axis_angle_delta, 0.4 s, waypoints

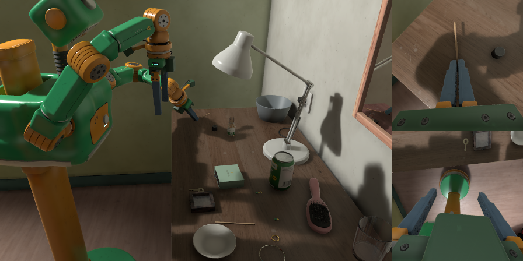R 329 -7 284, 0 0 -100, 0 -100 0, 80. L 371 405 39, 36 49 -79, 80 -59 0, 3. Camera 528 -796 640, -11 87 -48, 99 12 0

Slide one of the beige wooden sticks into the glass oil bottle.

right position: 0.0 0.0 0.0; rotation: 0.70 -0.72 -0.03 0.1
left position: 3.1 -1.6 6.6; rotation: -0.75 -0.23 0.62 24.6; gripper: 0.0
